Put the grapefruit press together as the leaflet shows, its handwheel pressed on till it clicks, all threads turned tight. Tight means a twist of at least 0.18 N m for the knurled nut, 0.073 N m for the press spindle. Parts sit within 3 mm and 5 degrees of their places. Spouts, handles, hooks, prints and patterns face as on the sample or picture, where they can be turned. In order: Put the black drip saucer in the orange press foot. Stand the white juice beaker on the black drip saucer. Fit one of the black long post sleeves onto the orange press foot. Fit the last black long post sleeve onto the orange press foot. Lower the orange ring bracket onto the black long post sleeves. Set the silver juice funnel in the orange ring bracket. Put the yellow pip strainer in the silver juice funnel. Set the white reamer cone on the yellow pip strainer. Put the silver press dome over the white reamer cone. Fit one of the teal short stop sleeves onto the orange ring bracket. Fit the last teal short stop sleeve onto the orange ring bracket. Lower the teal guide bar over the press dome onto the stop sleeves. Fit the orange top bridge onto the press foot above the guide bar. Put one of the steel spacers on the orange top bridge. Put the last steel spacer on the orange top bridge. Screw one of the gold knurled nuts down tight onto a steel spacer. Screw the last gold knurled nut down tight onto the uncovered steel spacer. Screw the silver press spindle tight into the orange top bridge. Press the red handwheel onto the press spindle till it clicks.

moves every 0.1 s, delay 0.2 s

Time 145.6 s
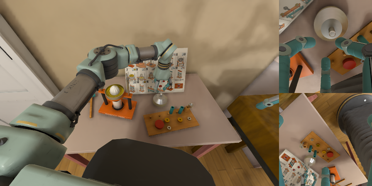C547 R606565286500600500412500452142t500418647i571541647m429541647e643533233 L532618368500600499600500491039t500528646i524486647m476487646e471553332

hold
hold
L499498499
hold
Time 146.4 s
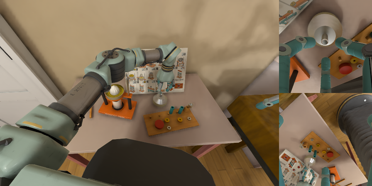C547 R606565286500600500412500452142t500418647i571541647m429541647e643533233 L536621368500600500600500491039t500528646i524486647m476487646e475555331

L498522498t500495500i495503500m505503500
L498519499t500495500i495503500m505503500
L499515499t500495500i495503500m505503500
L499509499t500495500i495503500m505503500
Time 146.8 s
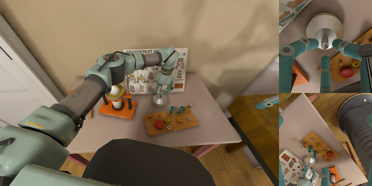C547 R606565286500600500412500452142t500418647i571541647m429541647e643533233 L536626368500600500600500491028t500521646i519489647m480488647e476558331

Lt500495500i495503500m505503500
Lt500495500i495503500m505503500
Lt500495500i495503499m505503499
Lt500497500i499500499m501500499
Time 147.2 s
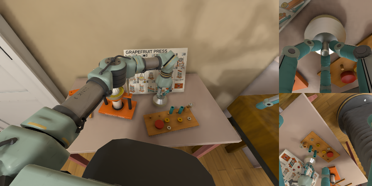C547 R606565286500600500412500452142t500418647i571541647m429541647e643533233 L536631368500600500600500491015t500515647i513493647m485492647e476561330

Lt500491495i486507492m514507492
Lt500482489i475514482m525514483
Lt500476483i467519472m533519473
L498492499t500477484i468518473m532518474
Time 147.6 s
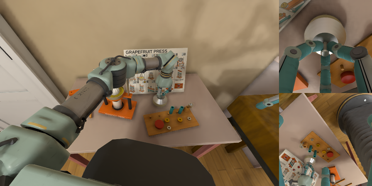C547 R606565286500600500412500452142t500418647i571541647m429541647e643533233 L536631368500600500600500491009t500511646i511494647m487493647e476561330

L497480499i469517474
L488465500500498500500t500478485i469516474
L473453502500496500500
L457447505500494500500
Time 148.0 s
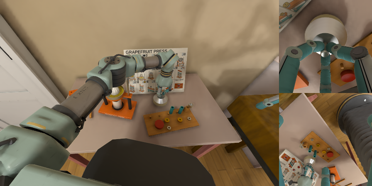C547 R606565286500600500412500452142t500418647i571541647m429541647e643533233 L535628368500600500600500491007t500510645i510495646m488493646e476560331

L446446507500493499500
L442447507500492499500e447471507
L440448506500491500500
L439449503500491500500
